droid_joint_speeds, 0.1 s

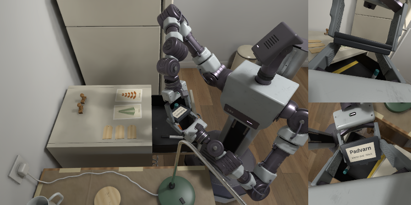R joints -13 131 38 127 -44 49 -93, 369 -197 938, 2 41 -91, 100 -4 0, 104. L joints 38 5 -40 121 -46 -9 -120, 369 -217 910, -3 -99 14, -100 3 0, 94. Torso joints 473. Camera 865 112 1664, -48 -45 -75, -69 72 0

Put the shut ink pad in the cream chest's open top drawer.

[-0.01, 0.01, 0.01, 0.00, 0.02, 0.01, 0.03, 0.39, 0.00, 0.00, 0.00, 0.00, 0.00, 0.00, 0.00, 0.19, 0.000]
